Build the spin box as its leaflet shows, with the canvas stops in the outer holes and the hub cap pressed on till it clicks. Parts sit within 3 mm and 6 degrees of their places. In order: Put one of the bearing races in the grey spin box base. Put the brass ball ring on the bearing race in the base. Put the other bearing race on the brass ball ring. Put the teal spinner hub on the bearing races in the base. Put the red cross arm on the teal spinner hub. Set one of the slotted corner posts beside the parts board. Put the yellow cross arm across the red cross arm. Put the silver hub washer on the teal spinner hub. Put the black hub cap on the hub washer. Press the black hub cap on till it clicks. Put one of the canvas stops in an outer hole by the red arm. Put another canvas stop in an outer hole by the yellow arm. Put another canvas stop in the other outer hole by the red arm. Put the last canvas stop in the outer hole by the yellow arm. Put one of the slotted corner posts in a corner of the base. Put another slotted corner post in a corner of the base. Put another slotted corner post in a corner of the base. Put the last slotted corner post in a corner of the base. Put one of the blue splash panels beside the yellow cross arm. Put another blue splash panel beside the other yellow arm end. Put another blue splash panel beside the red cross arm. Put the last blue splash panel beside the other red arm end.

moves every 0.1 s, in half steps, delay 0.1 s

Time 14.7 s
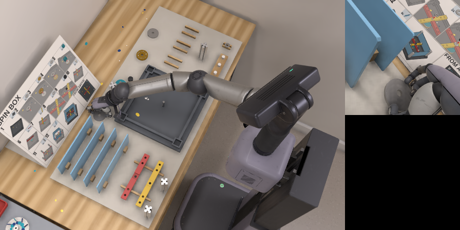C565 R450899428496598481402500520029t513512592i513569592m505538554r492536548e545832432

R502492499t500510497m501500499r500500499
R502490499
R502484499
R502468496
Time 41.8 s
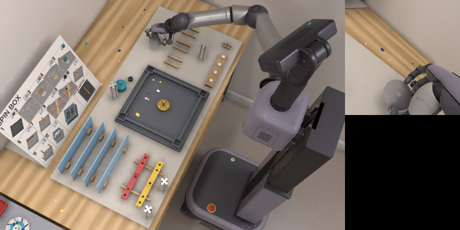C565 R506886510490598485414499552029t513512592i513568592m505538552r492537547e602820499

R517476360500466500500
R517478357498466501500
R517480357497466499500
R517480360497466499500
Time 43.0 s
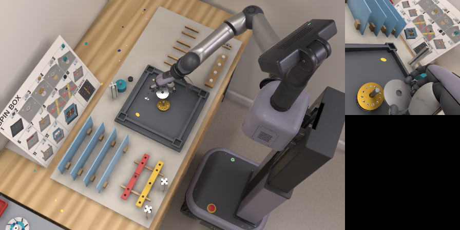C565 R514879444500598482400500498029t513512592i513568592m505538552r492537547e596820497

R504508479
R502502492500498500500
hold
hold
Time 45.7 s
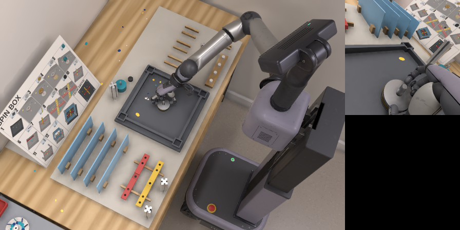C565 R515891438502593464400500494029t513512591i513568592m505538552r492537547e596827496

R501488497t500496502i500504503
R501480497t500494504i500505504m500499503r500499502
R501474497i500503503m500499505r500498505
R501474497r500498505
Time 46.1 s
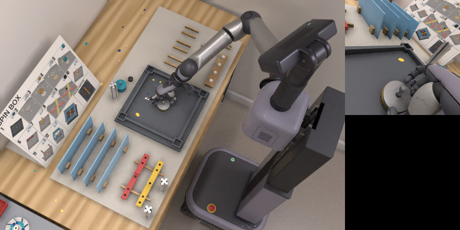C565 R515890438502593464400500494035t513508593i513573594m505538553r492536547e597826496

R501480497m500500505r500498505
Rm500500505r500499504
hold
Rm500500503r500500502
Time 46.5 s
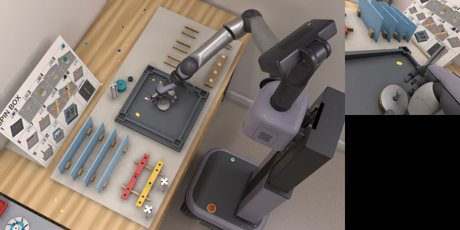C565 R515886438502593464400500494038t513505595i513574596m505537560r492534554e597824497

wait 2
Ri500501501
Rt500497504i501504506m499500510
Rt501491507i504510508m499511528
Rt501487507i505510507m499537539
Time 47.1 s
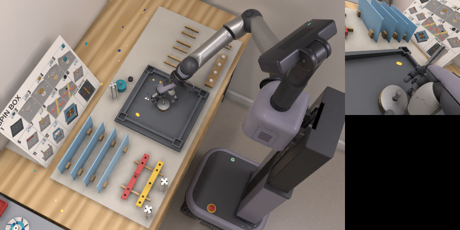C565 R515886438502593464400500494039t513504596i513576598m505536565r492534555e597824497

Rt500489504i505507503m501549531
Ri504502502m501540515
Ri502503500m501522502
Rt500499500
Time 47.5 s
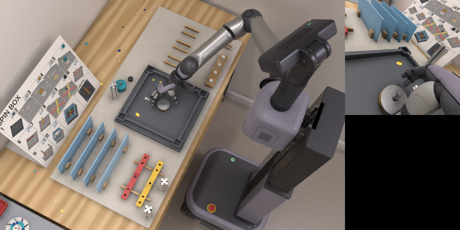C565 R515886438502593464400500494080t513491603i519587605m505581606r492534555e597824497

hold
R499496498t500509501i500493501m500495500
R496480500503502501500t500509501i500488501m500488500
R487460505504502500500i500492500
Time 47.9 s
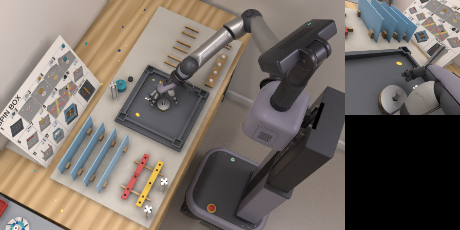C565 R515886438502593464400500494080t513492604i520587605m505588605r492534555e597824497

R466438513509506499500t500505500i500497500m500495500
R443426525513508499500e466470494
R420424534518512499500t500510501i500496501m500496500r500500499e451470488
R408426541522516498500t500504500i500498500m500498500r500501500
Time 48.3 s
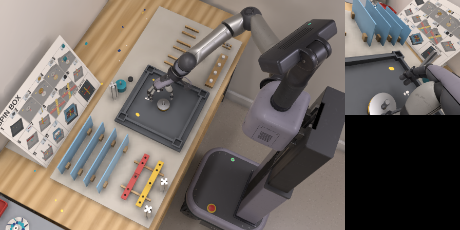C565 R511878440502595468400501497065t513501604i519579606m505578605r492534555e594821497

R399434546525518499500t500509500i500495500m500495500r500501498
R394440549525518499500t500496499i500500499m500501500r500500501
R390450549525518499500e422470458
R388464550527518498500e418478449
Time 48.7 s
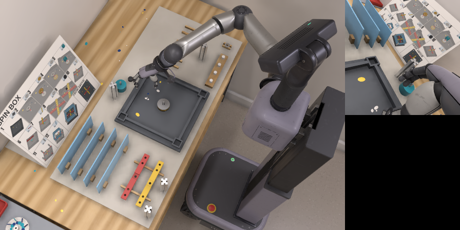C565 R495867448500598480400502506054t513508605i519574606m505574605r492534554e583815493

R393488547525518499500e416490441
R402514542523516500500e426502439
R424546533519514500500e438516444
R446570523514510501500e458532453
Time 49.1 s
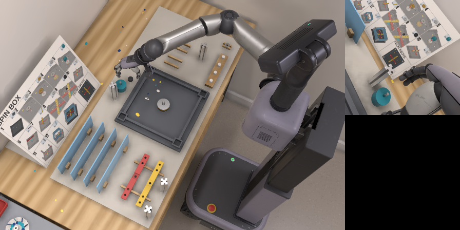C565 R477864457500600493401501516061t513502604i519576605m505576605r492534556e570812484

R469574514510506501500
R485562506
R497540502
hold
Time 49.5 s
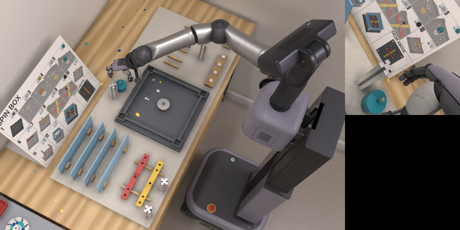C565 R470875460500600500402500520062t513502604i519576605m505576605r492534556e564817477

hold
hold
hold
hold
hold
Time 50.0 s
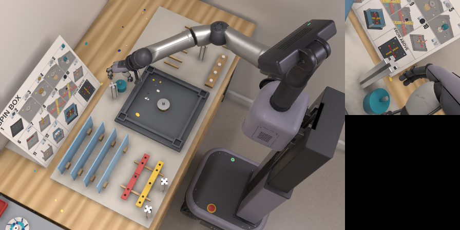C565 R470878461500600500402500520062t513502604i519576605m505576605r492534556e564818477

hold
R501496497
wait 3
R502512499
R502524499
R503538501502500499500
R502540499
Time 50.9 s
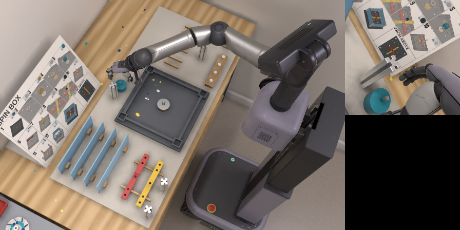C565 R470879461500600500402500520062t513502604i519576605m505576605r492534556e564819477

R502542499
R502542496
R501542497
R501542497e499530487
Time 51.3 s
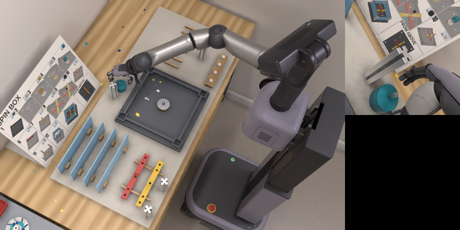C565 R470886461500600501402500520062t513502604i519576605m505576605r492534556e563822475

R502532499e498526489
R501520497e500518493
R502510499e501506497
hold
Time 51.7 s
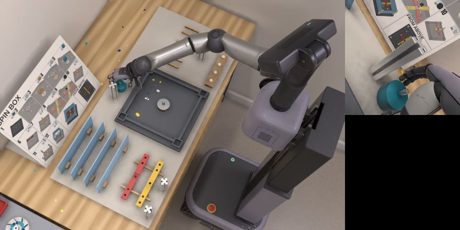C565 R470892461500600501402500520062t513502604i519576605m505576605r492534556e563826473

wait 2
R501498497
hold
Rt500507500i500494500m500495500
hold
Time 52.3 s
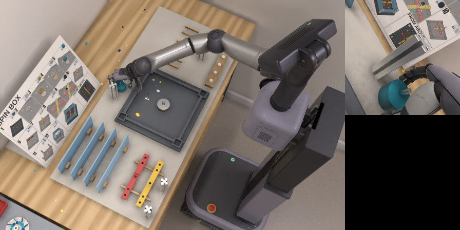C565 R470893461500600501402500520061t513502604i519576605m505576605r492534556e563826473

Rt500507500i500494500m500495500
Rt500506500i500495500m500495500
Rt500505500i500495500m500495500
Rt500505500i500495500m500495500
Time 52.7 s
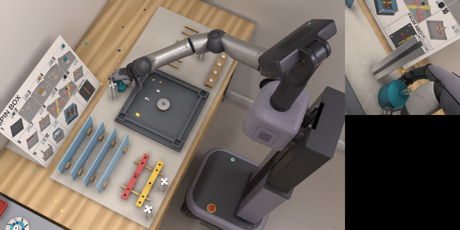C565 R470893461500600501402500520046t513510604i519568605m505569605r492534556e563826473

Rt500499500i501500500m500495500
Rt500504500i500498500m500498500r500500499
Rt500513499i500495500m500496499r500500498
Rt501521497i499491499m500493498r500500497
R502488499t501521497i499491499m500491498
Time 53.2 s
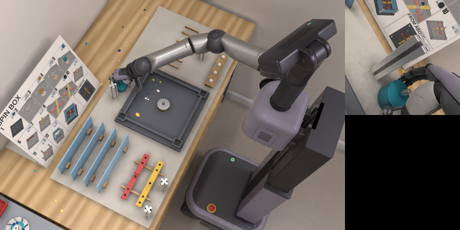C565 R470893461500600501402500520042t513512604i520567605m505567605r492534554e563826473

R502470499t502521496i499489498m500489497r500500498
R503442498i499488498r500500498
R508412493r500500498
R519392489r500500498e523448538
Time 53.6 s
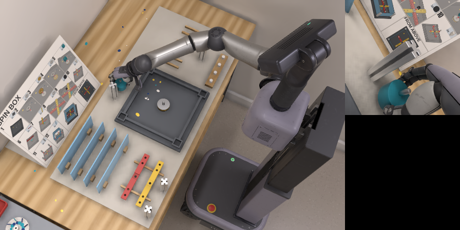C565 R470887461500600501402500520041t513513605i520566605m505567605r492534552e563824474

R533384481e530446543
R554396473r500500498e537454546
R571416462
R591444453
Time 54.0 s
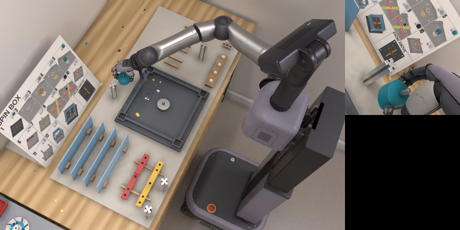C565 R476870458500600501402500520041t513513605i520566605m505566605r492534550e567815481

R604474445r500501498
R616500440e555496542
R621518437e551512535
R619530438
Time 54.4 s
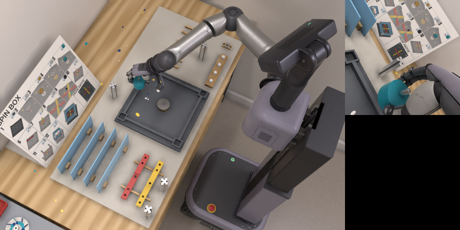C565 R492866449500600501402499520041t513513605i520566605m505566605r492535548e575811488

R616536440m500490498r499501499
R599540448497500499500
R574538460
R547532474
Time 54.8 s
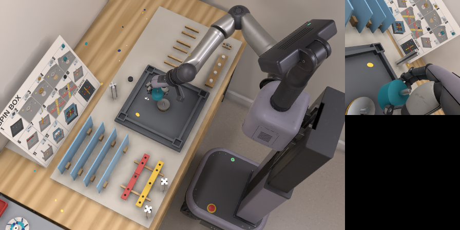C565 R510872441499600500402499520041t513513605i520566605m505566605r491536547e582814492

hold
R509508492
hold
hold
